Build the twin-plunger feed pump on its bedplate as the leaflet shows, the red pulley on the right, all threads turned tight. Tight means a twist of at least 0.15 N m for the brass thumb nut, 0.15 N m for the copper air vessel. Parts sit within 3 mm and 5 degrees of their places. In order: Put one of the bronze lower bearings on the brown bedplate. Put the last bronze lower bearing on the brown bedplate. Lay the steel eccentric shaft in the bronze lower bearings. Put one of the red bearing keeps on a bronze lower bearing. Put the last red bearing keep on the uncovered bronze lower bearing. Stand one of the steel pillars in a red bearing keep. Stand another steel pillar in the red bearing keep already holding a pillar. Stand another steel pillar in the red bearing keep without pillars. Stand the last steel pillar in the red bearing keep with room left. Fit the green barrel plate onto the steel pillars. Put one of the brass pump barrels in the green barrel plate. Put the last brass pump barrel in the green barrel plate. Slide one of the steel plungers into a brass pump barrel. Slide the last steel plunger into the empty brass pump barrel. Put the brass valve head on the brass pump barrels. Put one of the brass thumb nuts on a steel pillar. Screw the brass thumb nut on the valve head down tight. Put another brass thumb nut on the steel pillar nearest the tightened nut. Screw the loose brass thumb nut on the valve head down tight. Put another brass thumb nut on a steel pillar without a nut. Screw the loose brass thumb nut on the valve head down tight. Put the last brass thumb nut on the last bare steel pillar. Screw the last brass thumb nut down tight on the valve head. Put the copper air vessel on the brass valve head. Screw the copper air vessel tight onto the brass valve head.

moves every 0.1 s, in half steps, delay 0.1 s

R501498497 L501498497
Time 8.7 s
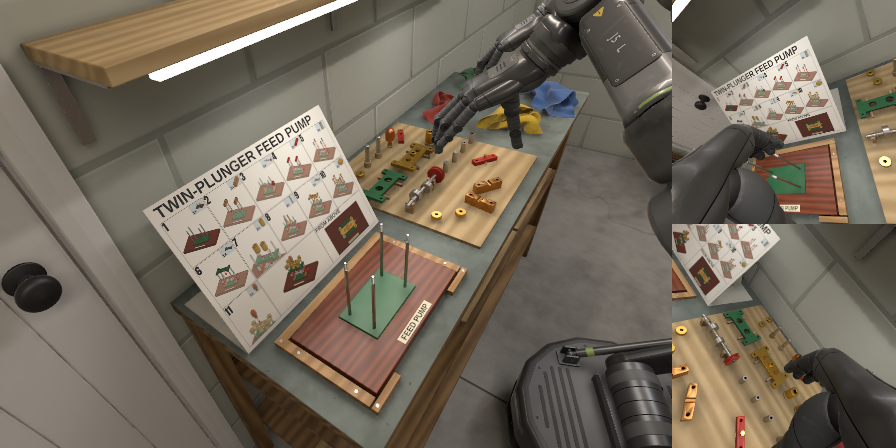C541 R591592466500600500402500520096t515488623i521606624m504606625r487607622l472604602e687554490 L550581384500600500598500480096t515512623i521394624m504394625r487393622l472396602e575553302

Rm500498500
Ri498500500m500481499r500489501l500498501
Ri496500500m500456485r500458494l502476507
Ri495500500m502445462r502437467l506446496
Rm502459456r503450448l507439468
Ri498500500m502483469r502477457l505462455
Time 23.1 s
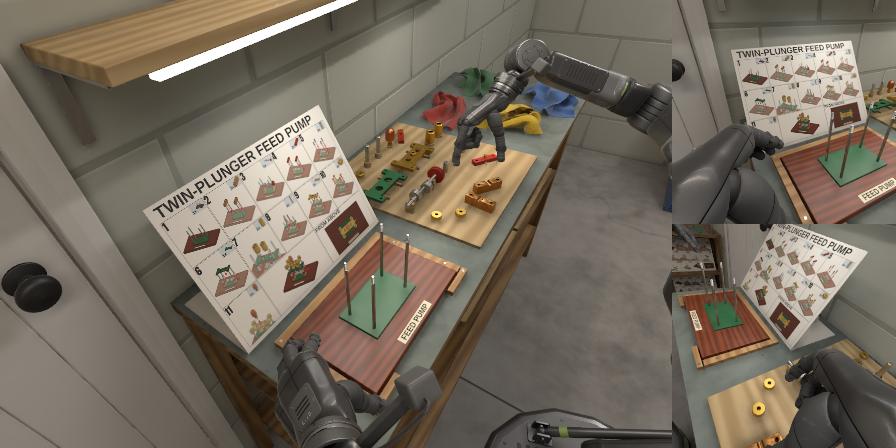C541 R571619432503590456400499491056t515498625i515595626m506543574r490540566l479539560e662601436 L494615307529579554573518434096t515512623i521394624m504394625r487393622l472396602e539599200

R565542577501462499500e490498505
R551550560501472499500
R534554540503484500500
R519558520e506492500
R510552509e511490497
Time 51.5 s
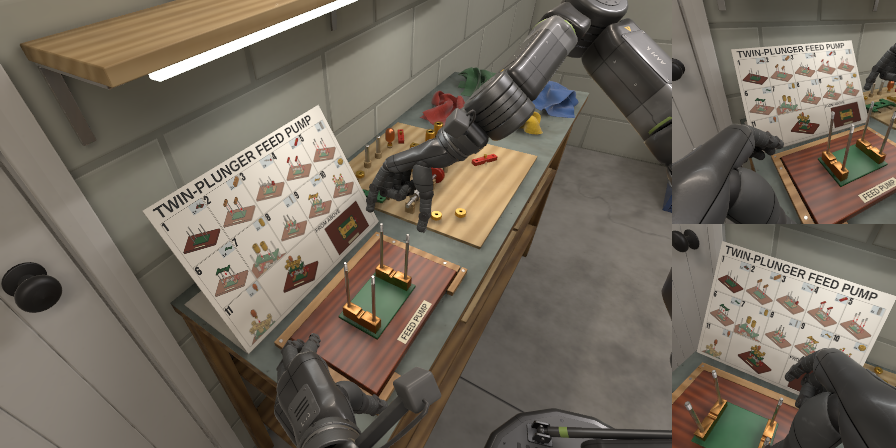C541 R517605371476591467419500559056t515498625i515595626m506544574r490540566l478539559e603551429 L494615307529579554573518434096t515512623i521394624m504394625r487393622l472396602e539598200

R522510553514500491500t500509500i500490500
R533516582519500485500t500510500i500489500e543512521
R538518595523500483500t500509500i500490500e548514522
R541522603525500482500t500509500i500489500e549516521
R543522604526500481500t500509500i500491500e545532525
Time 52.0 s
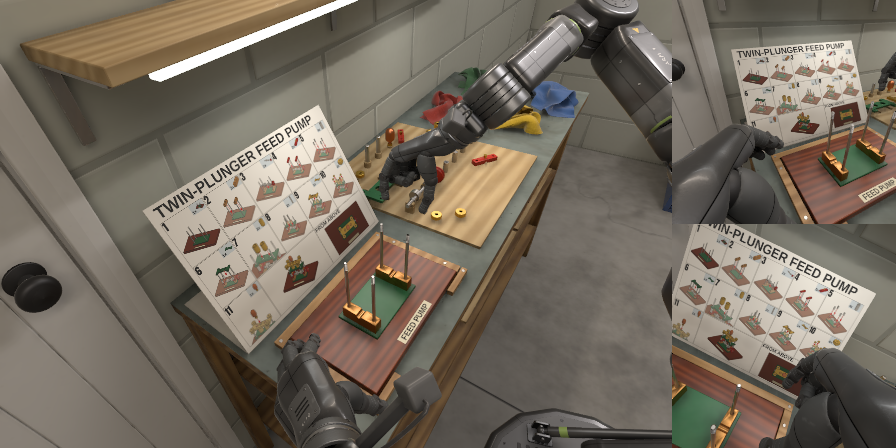C541 R524609390486597482419499559036t515511625i515580626m506544574r490540566l478539559e612555434 L494615307529579554573518434096t515512623i521394624m504394625r487393622l472396602e539598200

R543524604526502481500t500508500i500495500e541544527
R541522606526502481500t500500499i500496499e539542522
R541524606526500481500t501506499i501490499m500500498r500500498l500501499e538540518
R541522603526500481500t500502500i500499500m500500501r500500501l501500500e536540517
R542524602528500482500t500506499i500496499m499500500r500500499
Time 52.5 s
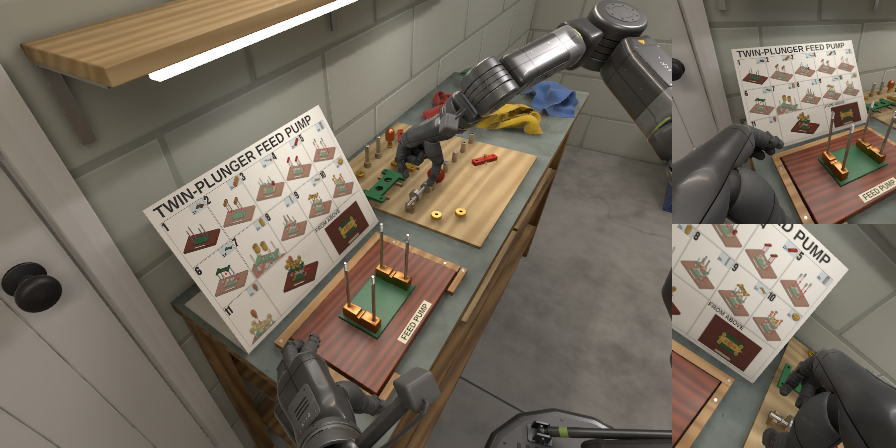C541 R533615413501600500419500559023t515519624i516570625m506544573r490540565l478539559e621562439 L494615307529579554573518434096t515512623i521394624m504394625r487393622l472396602e539599200

R542524602529500480500t500499500i500505500m500500501r500500501l500500501
R539532599529500480500t500499500e526540510
R533540588527500479500
R527552565519500485500i499501500
R519556545511500494500
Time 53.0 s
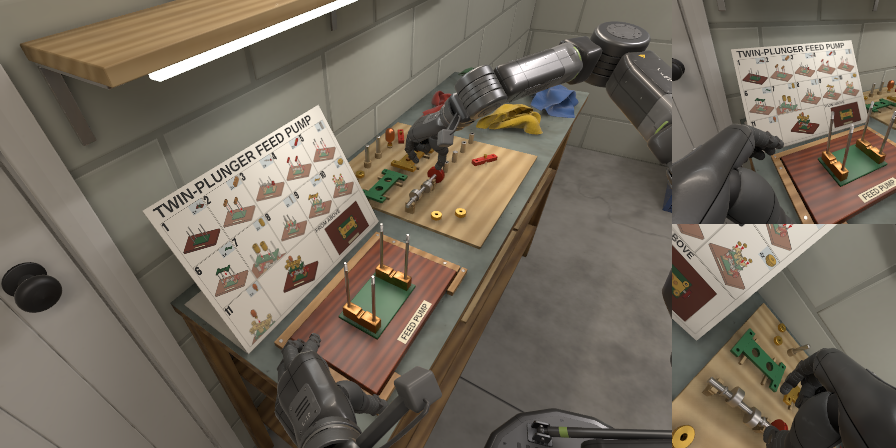C541 R544624439518596523419501559024t515519624i515574625m506544574r490540566l478539560e629573442 L494615307529579554573518434096t515512623i521394624m504394625r487393622l472396602e539598200

R514556523e512532505
R506546511
R503530503
hold
hold
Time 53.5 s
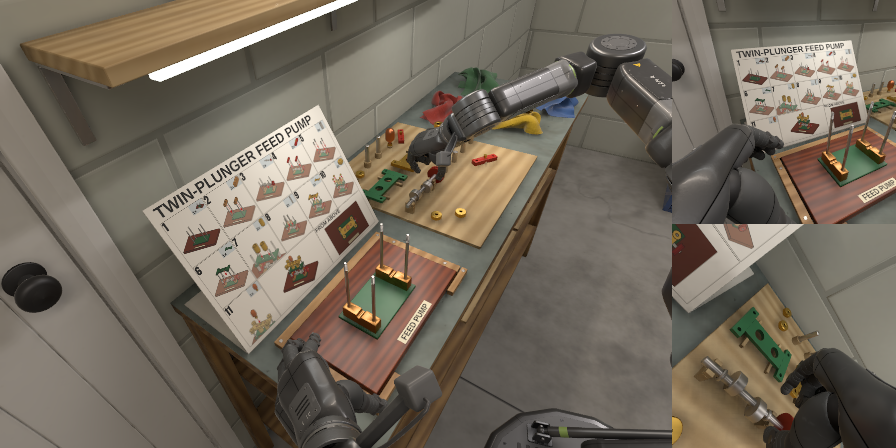C541 R545634442518595525419500559024t515519624i515574625m506544574r490540566l478539560e631578443 L494615307529579554573518434096t515512623i521394624m504394625r487393622l472396602e539598200

hold
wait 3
R500496497
hold
hold
hold
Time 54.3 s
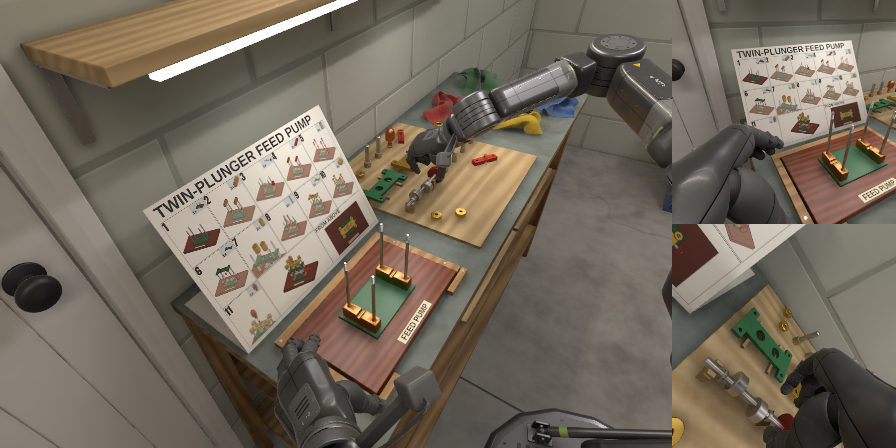C541 R545634442518595525419500559024t515519624i515574625m506544574r490540566l478539560e630578443 L494615307529579554573518434096t515512623i521394624m504394625r487393622l472396602e539598200

R503510497501502499500
R504524496
R504532496
R503530497
R501526499
R501522499
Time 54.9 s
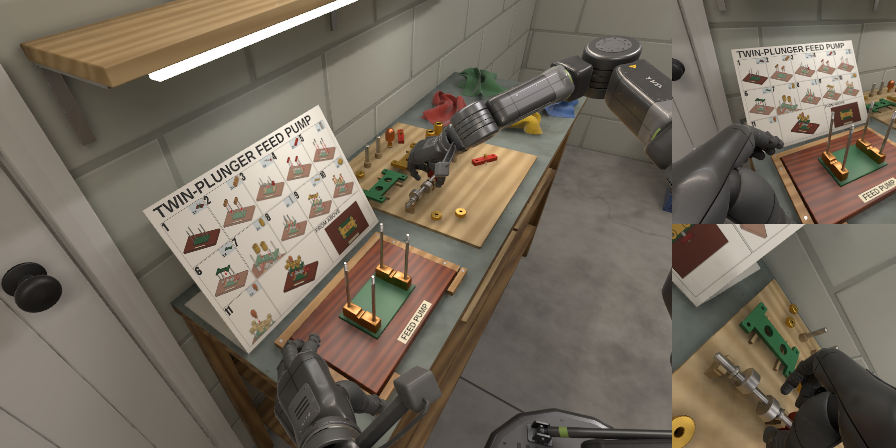C541 R545639441519595525420500560024t515519624i515574625m506544574r490540566l478539560e629579443 L494615307529579554573518434096t515512623i521394624m504394625r487393622l472396602e539598200

R501514499
hold
hold
hold
Rt500505500i500496500
hold
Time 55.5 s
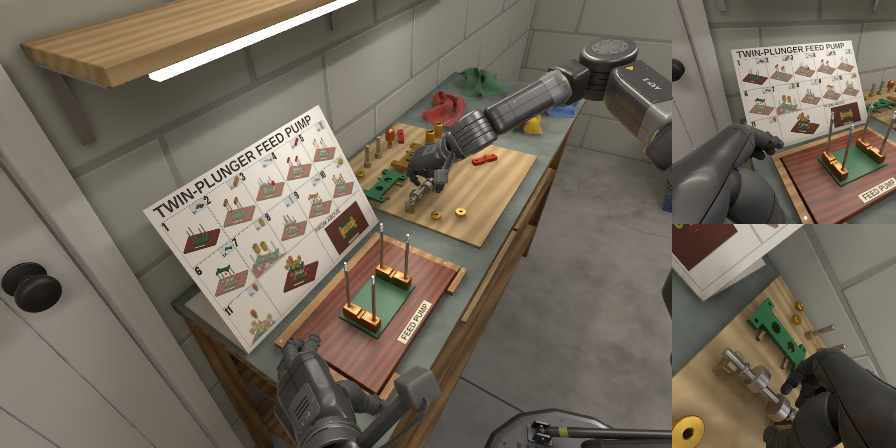C541 R545643441519595525420500560024t515519624i515574625m506544574r490540566l478539560e629579443 L494615307529579554573518434096t515512623i521394624m504394625r487393622l472396602e539598200

Rt500505500i500496500
Rt500504500i500496500
Rt500503500i500496500
Rt500503500i500496500
Rt500504500i500496500
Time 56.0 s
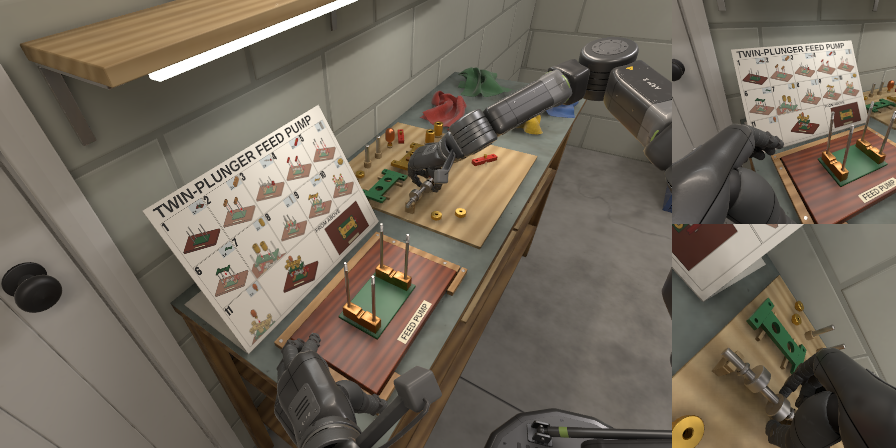C541 R545643441519595525420500560013t515527624i515568625m507543574r490540566l478539560e629579443 L494615307529579554573518434096t515512623i521394624m504394625r487393622l472396602e539598200

Ri500501500
Rt500503499i501496499
Rt501509497i502490497m500500498r500500498l501500498
Rt501515495i502483495m500500497r500500497
Rt501515495i502483495m500500497l501500497
R501488499t501515496m500500497r500500497
R501470499i502485496m500500497r500500497l501500497
R501446499m500500497r500500497
R501424496m500500497r500500497l500500498
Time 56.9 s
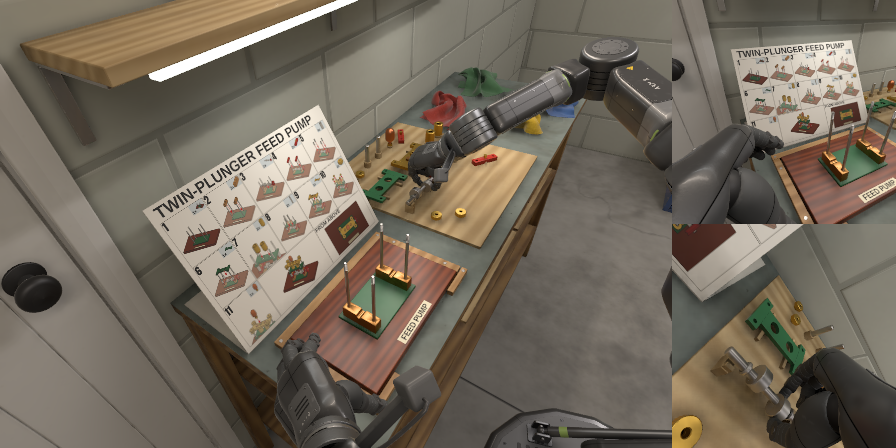C541 R545640441519595525420500560011t515529624i515566625m507544569r490540561l479539556e629579443 L494615307529579554573518434096t515512623i521394624m504394625r487393622l472396602e539598200

R495414482m500500497r500501497l500500498
R483414457
R469426428501500499500m500500497r500501498l500501498
R461442404503500497500
R457452393503500497500e401442472
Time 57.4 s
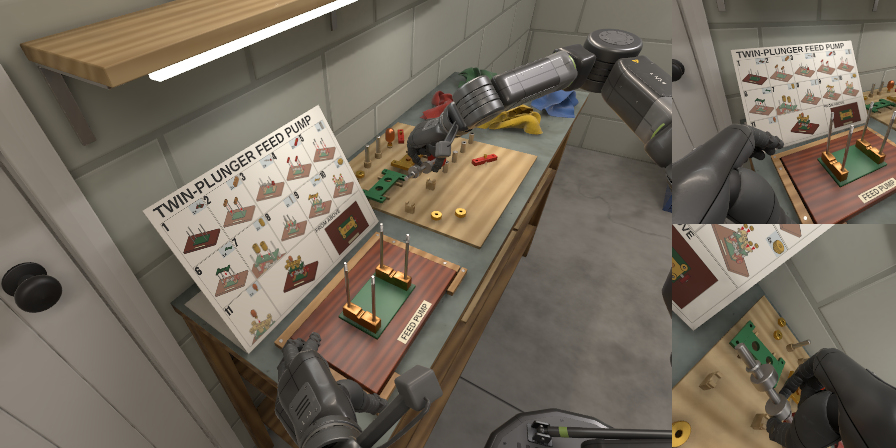C541 R542624435519595525420500560011t515529624i515566625m507544565r490541558l479540553e625574442 L494615307529579554573518434096t515512623i521394624m504394625r487393622l472396602e539598200

R457456387503500497500m500501499r500501499l500501499e397440462
R457456390504500498500e398438452
R457458390503500497500
R457458390503500497500r499501499l500501499
R456458389
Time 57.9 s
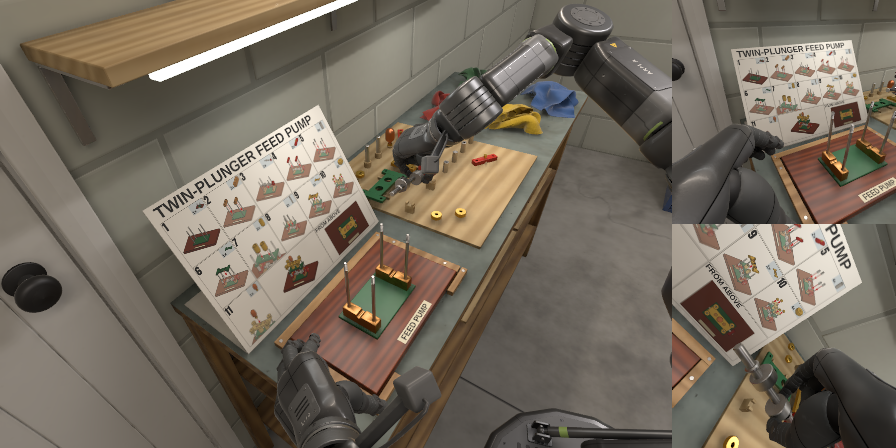C541 R532614409521594528420500560011t516529624i515566625m507545563r490542557l478541552e602560433 L494615307529579554573518434096t515512623i521394624m504394625r487393622l472396602e539598200

R457458390504500498500e412456424
R456456391e420452416
R457456390e429442402
R457458390501500499500e438446396
R460466395503498497500e449448393
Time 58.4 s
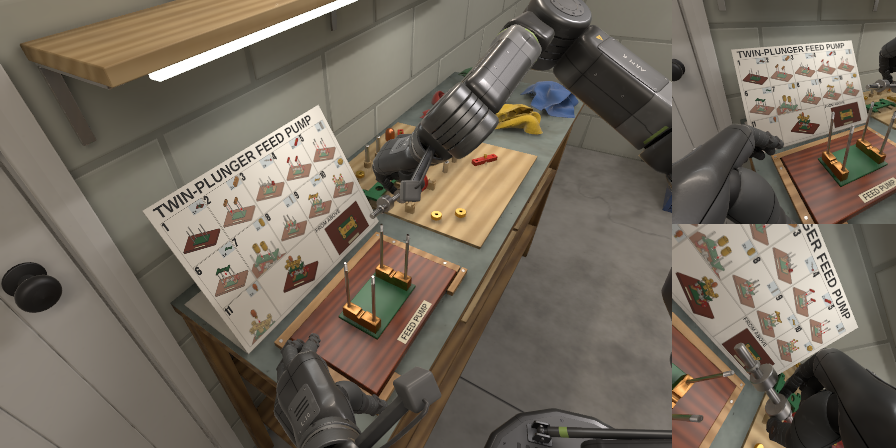C541 R520603380522593530420500560011t516529624i515566625m507545563r490542556l478542551e578546409 L494615307529579554573518434096t515512623i521394624m504394625r487393622l472396602e539598200

R464482407e452468402
R472508430e460490428
R486540462500500500500e466514460
R497564489e474528490
R503574500e477532498
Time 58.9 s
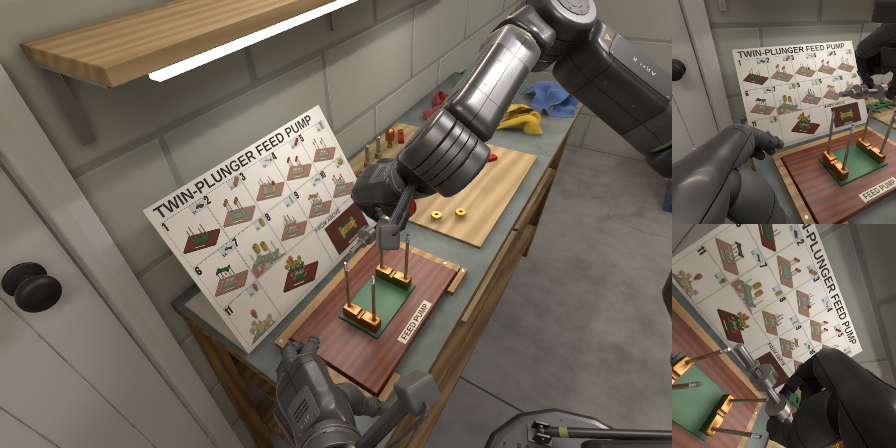C541 R513605363524592532419501559011t516529624i515566625m507545563r490542556l478542551e569545394 L494615306529579554573518434096t515512623i521394624m504394625r487393622l472396602e539598200

R503572503
R504572501
R503572500
R503572500e476546502
R501568501
